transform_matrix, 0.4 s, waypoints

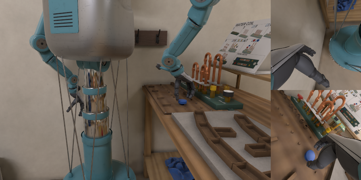R 173 -424 814, 0 0 -100, 84 -54 0, 54, tips 15 12 124, 21 81 125, 4 81 125. L 71 255 622, -52 0 -85, -85 0 52, 96, tips 15 12 123, 21 -106 124, 4 -106 125. Base. Camera -720 -690 1078, 83 50 -25, 52 -85 0
right matrix: 0.540 0.842 -0.004 0.173 0.842 -0.540 0.001 -0.424 -0.001 -0.004 -1.000 0.814; gripper: 0.054; thumb: 0.015 0.012 0.124; index: 0.021 0.081 0.125; middle: 0.004 0.081 0.125
left matrix: 0.000 -0.854 -0.521 0.071 -1.000 0.000 0.001 0.255 -0.001 0.521 -0.854 0.622; gripper: 0.096; thumb: 0.015 0.012 0.123; index: 0.021 -0.106 0.124; middle: 0.004 -0.106 0.125
base: 0.000 0.000 0.000

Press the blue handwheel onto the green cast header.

right matrix: 0.540 0.842 -0.005 0.173 0.842 -0.540 0.001 -0.421 -0.001 -0.005 -1.000 0.805; gripper: 0.053; thumb: 0.015 0.014 0.124; index: 0.021 0.079 0.125; middle: 0.004 0.080 0.125
left matrix: 0.001 -0.855 -0.519 0.070 -1.000 -0.001 0.001 0.255 -0.001 0.519 -0.855 0.623
